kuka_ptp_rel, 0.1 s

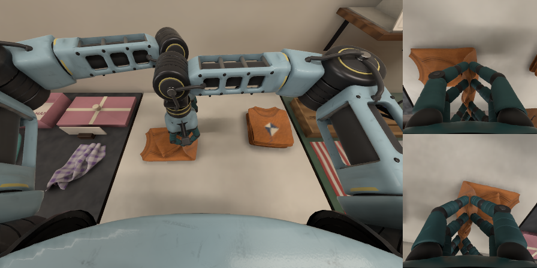R joints 98 9 -89 103 -82 91 170, 349 53 138, 0 -1 -100, -25 97 -1, 0, tips 19 -8 132, 19 8 131, -19 8 130, -19 -9 132. L joints 104 28 -99 98 -76 83 -21, 458 56 138, -1 -7 -100, 2 -100 7, 0, tips 19 5 132, 19 -9 131, -19 -8 130, -19 9 132. Torso joints 627. Base. Head 0 57. Camera 124 1 514, 54 0 -84, 0 -100 0

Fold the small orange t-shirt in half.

R: PTP_REL {A1 -0.09, A2 0.59, A3 -0.11, A4 0.25, A5 -0.12, A6 -0.05, A7 -0.35}
L: PTP_REL {A1 -0.08, A2 -0.67, A3 0.08, A4 -0.66, A5 0.03, A6 0.02, A7 0.03}
L: GRIP(0.2)
SET_base({forward -1.0, left 2.1, turn_left 0.15})
